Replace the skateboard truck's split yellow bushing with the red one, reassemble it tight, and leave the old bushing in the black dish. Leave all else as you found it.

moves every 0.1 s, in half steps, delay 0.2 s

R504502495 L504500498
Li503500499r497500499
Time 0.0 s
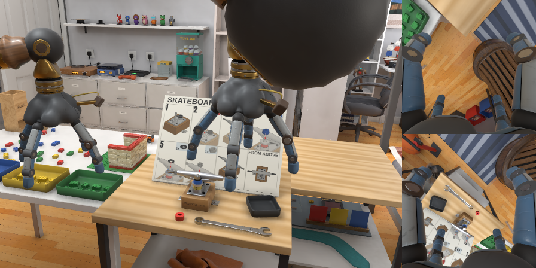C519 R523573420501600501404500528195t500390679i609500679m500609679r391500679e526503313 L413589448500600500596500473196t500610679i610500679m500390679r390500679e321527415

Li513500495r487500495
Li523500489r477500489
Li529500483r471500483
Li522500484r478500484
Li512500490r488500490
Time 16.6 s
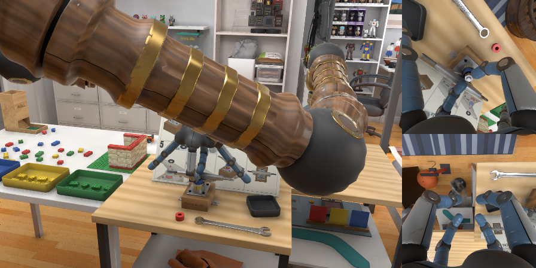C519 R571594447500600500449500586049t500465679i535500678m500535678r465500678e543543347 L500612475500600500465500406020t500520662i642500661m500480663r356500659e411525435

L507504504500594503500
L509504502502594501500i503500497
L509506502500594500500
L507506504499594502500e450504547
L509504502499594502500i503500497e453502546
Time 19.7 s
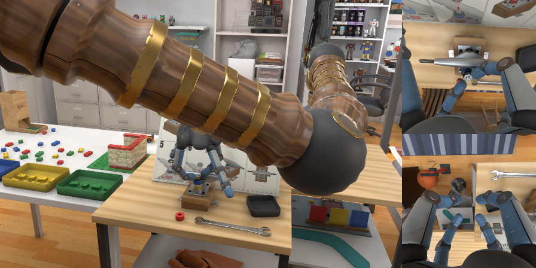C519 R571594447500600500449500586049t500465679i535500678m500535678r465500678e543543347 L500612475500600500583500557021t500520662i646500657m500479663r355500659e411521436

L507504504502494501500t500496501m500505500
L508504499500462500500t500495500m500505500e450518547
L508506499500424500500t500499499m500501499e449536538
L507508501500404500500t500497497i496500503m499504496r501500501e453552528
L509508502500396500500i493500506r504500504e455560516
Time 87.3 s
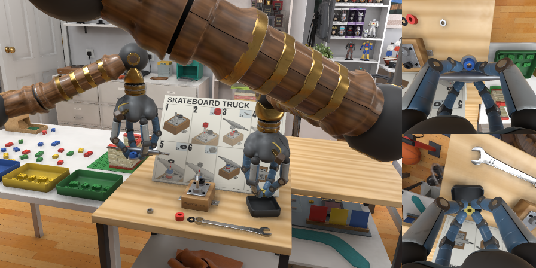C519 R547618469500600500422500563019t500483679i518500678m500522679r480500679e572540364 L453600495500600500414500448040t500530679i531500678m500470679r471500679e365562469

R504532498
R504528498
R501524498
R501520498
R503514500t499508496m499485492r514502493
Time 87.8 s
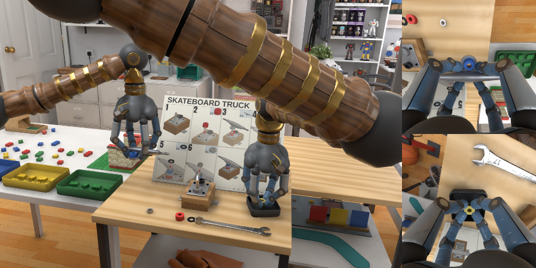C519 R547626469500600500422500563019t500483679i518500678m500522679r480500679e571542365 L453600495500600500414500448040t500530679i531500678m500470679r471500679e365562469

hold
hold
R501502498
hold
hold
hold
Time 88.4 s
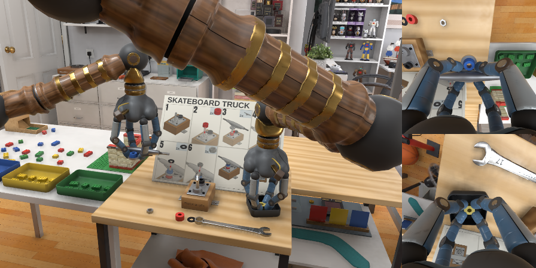C519 R547629469500600500422500563019t500483679i519500678m500522679r480500679e570543365 L453600495500600500414500448040t500530679i531500678m500470679r471500679e365562469

R500502500 Li486498494r516502492
R498502499
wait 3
Rt500504499i495500498m499492497r507501497
Rt500499500i499500500m500499500r501500500
Ri501500500m500501500r499500500
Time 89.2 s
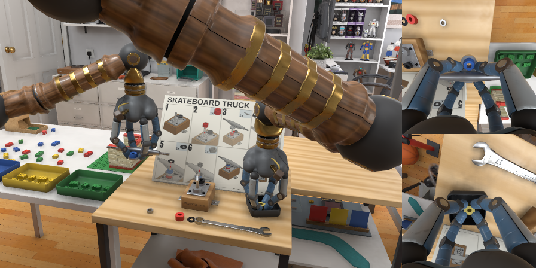C519 R547629469500600500422500563019t500483679i519500678m500522679r479500679e570543365 L453600495500600500414500448040t500530679i531499678m500470679r471500679e365562469

Rt500499499i501500499m500501499r499500499
Rt500498499i502500499m500502499r498500499
Rt500497500i503500500m500503500r497500500
Rt500491500i508500500m500508500r493500500
Rt500493500i506500501r495500500
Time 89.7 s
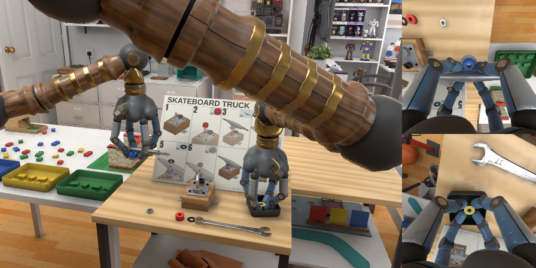C519 R547629469500600500422500563024t500480679i521500678m500524679r477500679e570543365 L453600495500600500414500448040t500530679i531499678m500470679r471500679e365562469

Rm500505500r498500500
Rm500501500
R501498498i501500500
R501490498i501500500m500499500
R503480500m500498500
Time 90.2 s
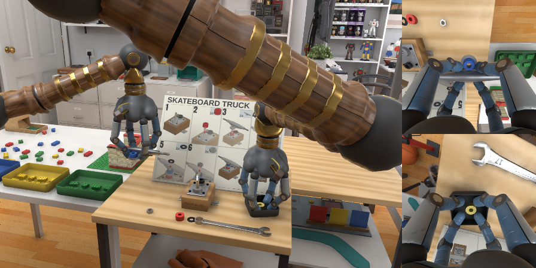C519 R547629469500600500422500563038t500472679i527500679m500531679r472500679e570543365 L453600495500600500414500448040t500530679i531499678m500470679r471500679e365562469

R503472500m500497500
R493466496499502502500
R477462493499504502500
R457466489500508500500
R436472485500512500500e496496536
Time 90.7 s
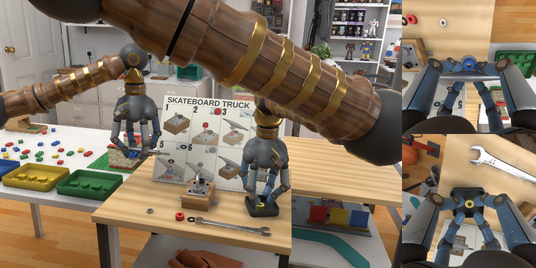C519 R545621468500600500423500564036t500472679i528500679m500528679r472500679e571541364 L453600495500600500414500448040t500530679i531499678m500470679r471500679e365562469

R422478481499514502500e492502540
R413478479499516502500e487512546
R410478479499520502500e483518554
R409478478499520502500
R409478478499520502500
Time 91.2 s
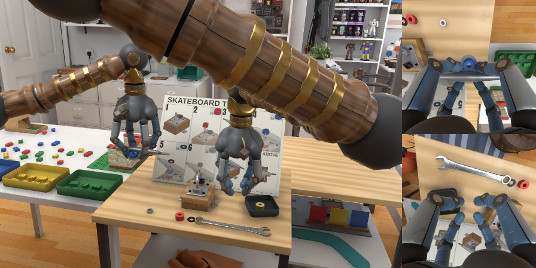C519 R525613464500600500432500573035t500472679i528500679m500528679r472500679e570543364 L453600495500600500414500448040t500530679i531499678m500470679r471500679e365562469

R410478479499522502500
R415480480499520502500e476508584
R417488480499518502500e485486595
R429502482499516502500e478494591
R439518485499512502500
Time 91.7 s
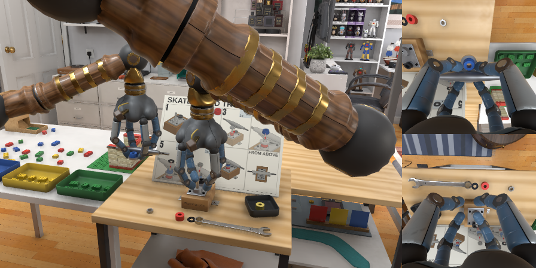C519 R500606459500600500448500585035t500472679i528500679m500528679r472500679e566548370 L453600495500600500414500448040t500530679i531499678m500470679r471500679e365562469

R459532489500510503500
R482544493502508501500
R497546497500506500500
R501542498499504502500
R503534500500504500500
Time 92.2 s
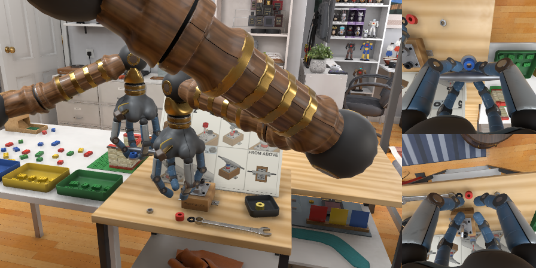C519 R488613456500600500457500590035t500472679i528500679m500528679r473500679e563551375 L453600495500600500414500448040t500530679i531499678m500470679r471500679e365562469

R503528497
R503520497
hold
hold
hold
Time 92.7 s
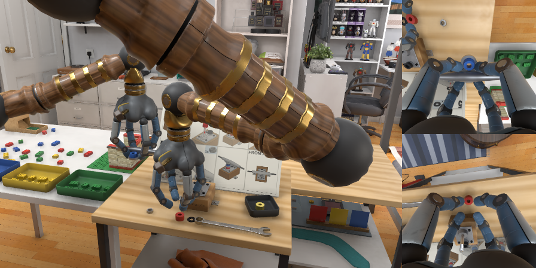C519 R488620456500600500460500591035t500472679i528500679m500528679r473500679e561555374 L453600495500600500414500448040t500530679i531499678m500470679r471500679e365562469

R503518497t500496500i504500500m500504500r496500500
R503532497
R503540497
R504540498502500501500
R504532498
R503522497
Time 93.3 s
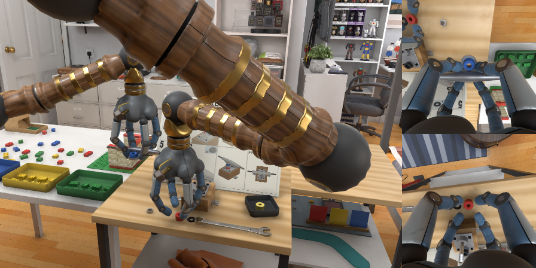C519 R488626456500600500460500591043t500469679i531500679m500531679r469500679e560556373 L453600495500600500414500448040t500530679i531499678m500470679r471500679e365562469

hold
R503504500
hold
Rr499500500
Rt500503500i497500500m500497500r503500500
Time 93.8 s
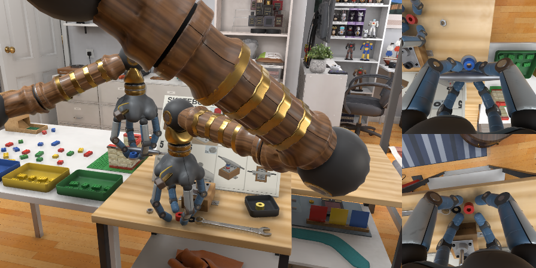C519 R488630456500600500460500591043t500468679i532500679m500531679r469500679e559558372 L453600495500600500414500448040t500530679i531499678m500470679r471500679e365562469

Rt500505500i495500500m500495500r505500500
Rt500505500i495500500m500495500
Rt500505500i494500500m500494500r505500500
Rt500505500i494500500m500494500r505500500
Rt500505500i494500500m500494500r505500500
Rt500505500i494500500m500494500r505500500
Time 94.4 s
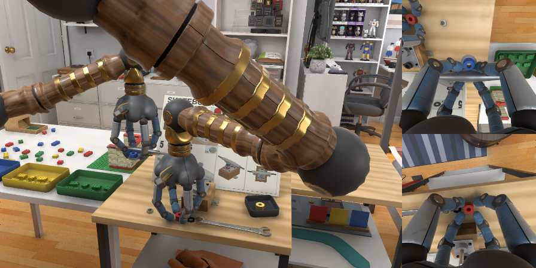C519 R488630456500600500460500591030t500475679i525500679m500525679r475500679e559558372 L453600495500600500414500448040t500530679i531499678m500470679r471500679e365562469

Rt500505500i494500500m500494500r505500500
Rt500505500i494500500m500494500r506500500
Rt500502499i497500499m500497498r502500499
Rt500504497i493500496m500492495r507500496
Rt500507495i489500493m500488493r511500493
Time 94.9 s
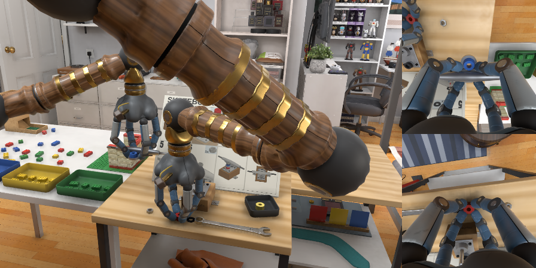C519 R488630456500600500460500591019t500480680i519500681m500520681r480500680e559558372 L453600495500600500414500448040t500530679i531499678m500470679r471500679e365562469

Rt500509495i487500493m500486493r513500493 Lt500489495i486498494m500515494r516503493
hold
hold
R501488498
R501472498 Lm501516493r516503492
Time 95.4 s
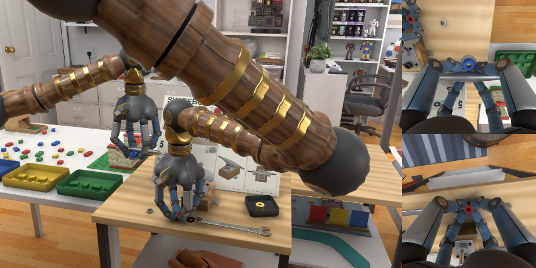C519 R488630456500600500460500591018t500481679i518500679m500519679r481500679e559558372 L453600495500600500414500448041t500530679i531499678m499470680r471500679e365562469

R504462501e494488560
R507456504500498500500
R512448513500496500500
R520442525499494502500
R527436539499492502500
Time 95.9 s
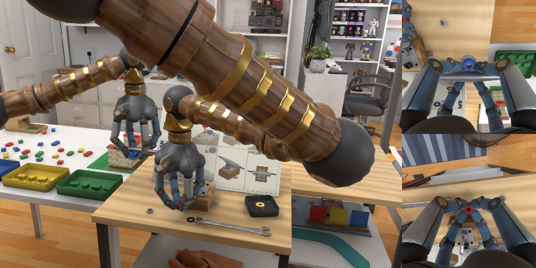C519 R488620457500600501459499591018t500481679i518500679m500519679r481500679e561554373 L453600495500600500414500448041t500530679i531499678m499470680r471500679e365562469

R532434546498492499500
R531438547500492500500
R531444544500492500500
R529456540500494500500
R527472536500494500500e489464577
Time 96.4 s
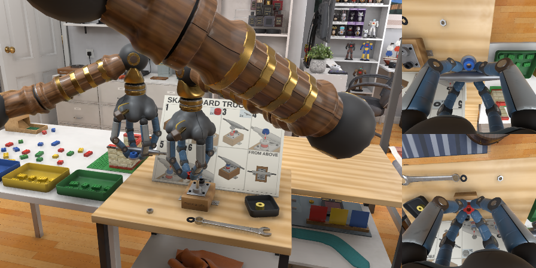C519 R495602468500600500452500588018t500481679i518500679m500519679r481500679e564546382 L453600495500600500414500448041t500530679i531499678m499470680r471500679e365562469

R517502523e485478564
R509528511
R504536501501498498500
R503530497
R503520497 Li486499494m502516493
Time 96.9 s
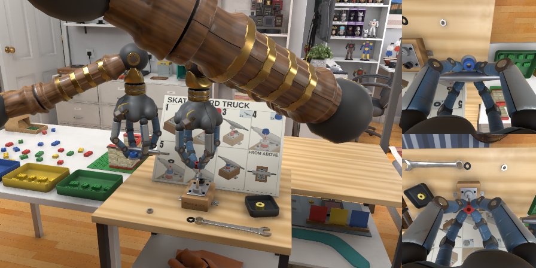C519 R500600475500600499449500586018t500481679i518500679m500519679r481500679e565541387 L453600495500600500414500448041t500530679i531499678m499470680r471500679e365562469

R504514498502500501500t500508496i488501493m499487493r511499494
hold
hold
hold
R501504498
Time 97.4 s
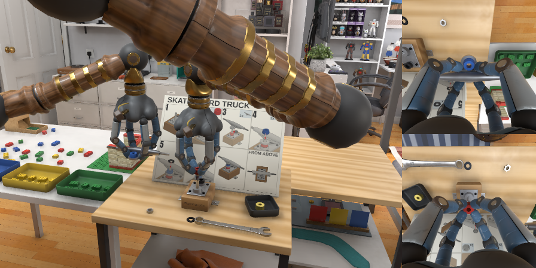C519 R500604475500600500448500586018t500481679i518500679m500519679r480500679e564543386 L453600495500600500414500448041t500530679i531499678m500470680r471500679e365562469

R501506498
R503512497
R503516497
R503522497
R503526497
R503528497
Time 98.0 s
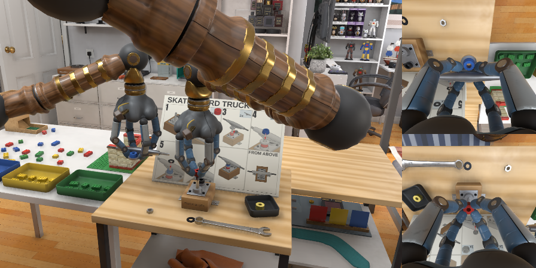C519 R500606475500600500448500586018t500481679i518500679m500519679r480500679e564544386 L453600495500600500414500448041t500530679i531499678m500470680r471500679e365562469

R501528498
R501528498
R503526497
R503520497
R503516497
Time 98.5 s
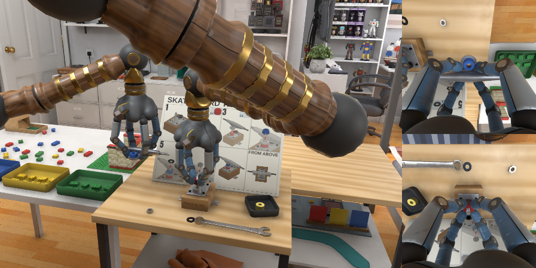C519 R500613475500600500448500586018t500481679i518500679m500519679r480500679e563547385 L453600495500600500414500448041t500530679i531499678m500470680r471500679e365562469

hold
hold
hold
Rt500504498i494500497m500494497r506500497
Rt500499500i499500500m500499500r501500500
Ri501500500m500501500r499500500
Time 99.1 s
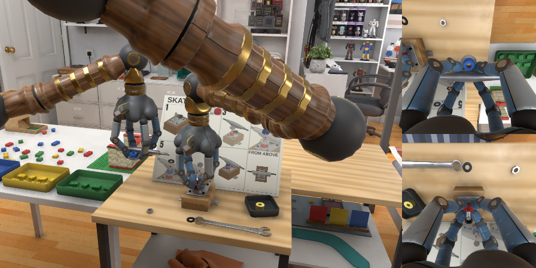C519 R500616475500600500448500586018t500481679i518500679m500519679r480500679e562548384 L453600495500600500414500448041t500530679i531499678m500470680r471500679e365562469

Rt500498500i502500500m500501500r499500500
Ri502500499m500502499r498500499
Rt500497499i503500499m500502499r497500499
Rt500494500i507500500m500508499r493500499
R503504500m500507500r495500500
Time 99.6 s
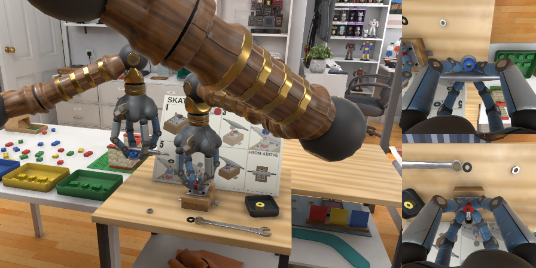C519 R500616475500600500448500586023t500478679i520500679m500521679r477500679e562548384 L453600495500600500414500448041t500530679i531499678m500470680r471500679e365562469

Rm500505500
hold
R503498497i501500500
R503490497i501500500
R503482497e490482555
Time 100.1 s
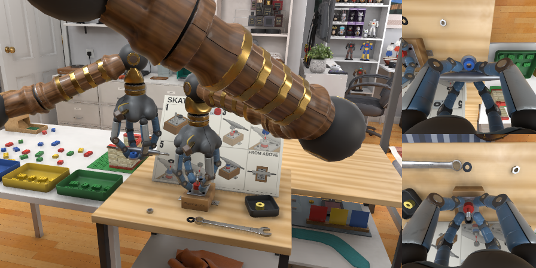C519 R500616475500600500448500586035t500473679i527500679m500528679r472500678e562548384 L453600495500600500414500448041t500530679i531499678m500470680r471500679e365562469

R501476498
R503470500 L510500498
R504462498 L520500496i486499494m502516492r516502492e469494505
R515454495 L531500492e473484514
R534448487 L540500490e479476522
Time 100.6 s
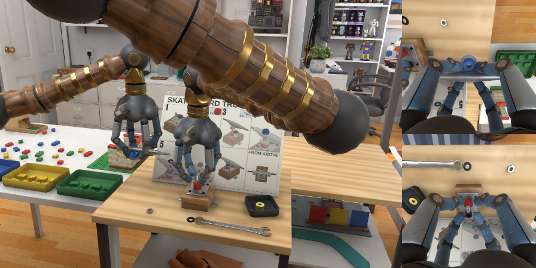C519 R500609475500600501449500586035t500473679i528500679m500528679r472500678e564546385 L455600495500600500414500448041t500530679i531499678m500470680r471500679e365562469

R561456478 L554500486e487466528
R587474469 L567498483e496454533
R601490465 L577498481e504442538
R605496463 L583500479e514448530
R604498465 L586498479e525470514
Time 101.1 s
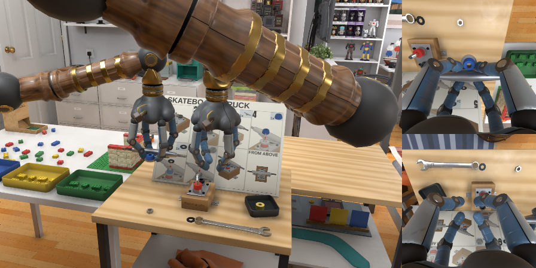C519 R514598470500600501448499586035t500473679i528500679m500528679r472500678e570539377 L468600491499600500414499448040t500530679i531500679m500471679r471500679e373551476

R602498463 L586498479e528486501
R599498464 L585500480e529490496
R598496465498500499500 L582500481e525490495
R590498469 L570506483e514496496
R583500471 L556516487e500504497
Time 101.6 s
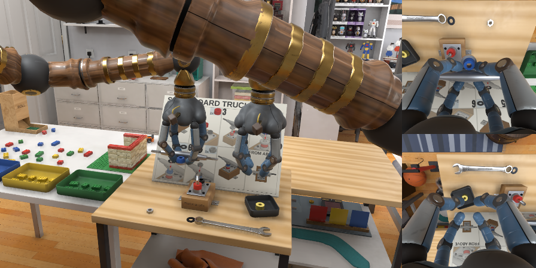C519 R542596460500600500448499586035t500473679i528500679m500528679r472500678e575535358 L491600486499600500414499448040t500530679i531500679m500471679r471500679e394540477

R573500476 L538524493e483512501
R563498478 L517530496e464520509
R554498480 L506530500
R548500483 L502522501
R541500485 L503512500
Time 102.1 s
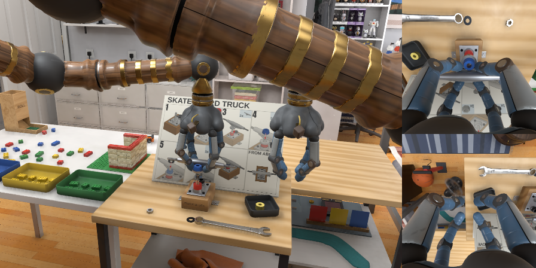C519 R562595453500600500448500586035t500473679i528500679m500528679r472500678e577531347 L502605483499600500414499448040t500530679i532500679m500471679r471500679e405538472

R534502487
R523502491
R512502495
hold
hold
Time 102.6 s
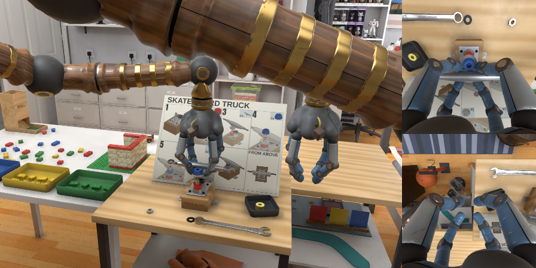C519 R571595450500600500448500586035t500473679i528500679m500528679r472500678e577529343 L502607483500600500414500448040t500530679i532500679m500471679r471500679e405540472

Li486498494m500516493r515503493
hold
L503502500
L503504500
L503508500
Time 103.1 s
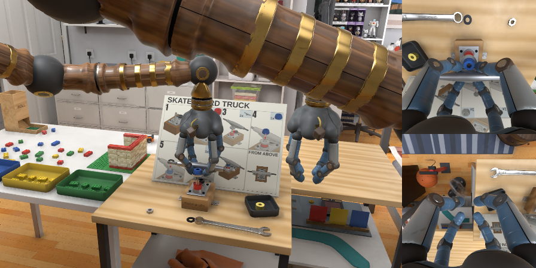C519 R571595450500600500448500586035t500473679i528500679m500528679r472500678e577529343 L502607483500600500414500448040t500530679i531499679m500470679r471500679e405540472

L503510500
L503510500
L504510498
L503512497
L501514498
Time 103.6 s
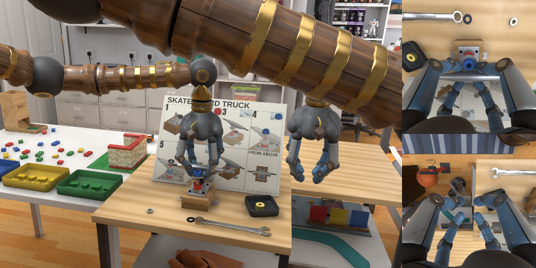C519 R571595450500600500448500586035t500473679i528500679m500528679r472500678e577529343 L502609483500600500414500448040t500530679i531499679m500470679r471500679e405541472

L502512501
L503512500
L503512500
L503512500
L503512500
